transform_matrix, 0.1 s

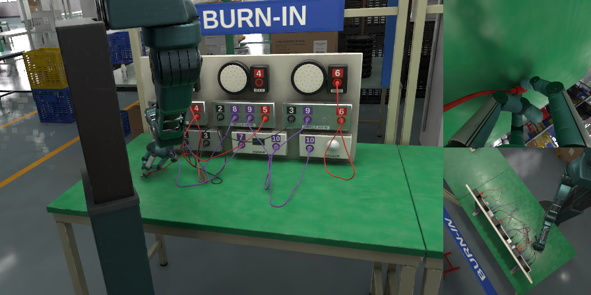R 52 502 9, -51 5 -86, -85 8 52, 22, tips 0 30 106, 13 8 149, -10 6 147. Base. Camera -152 -895 676, 32 87 -39, 93 -37 -7
matrix: -0.089 -0.853 -0.514 0.052 -0.996 0.076 0.047 0.502 -0.001 0.516 -0.857 0.009; gripper: 0.022; thumb: 0.000 0.030 0.106; index: 0.013 0.008 0.149; middle: -0.010 0.006 0.147
base: 0.000 0.000 0.000

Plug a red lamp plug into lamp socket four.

matrix: -0.090 -0.854 -0.513 0.052 -0.996 0.075 0.048 0.503 -0.003 0.515 -0.857 0.021; gripper: 0.007; index: -0.007 -0.008 0.132; middle: 0.003 0.001 0.141
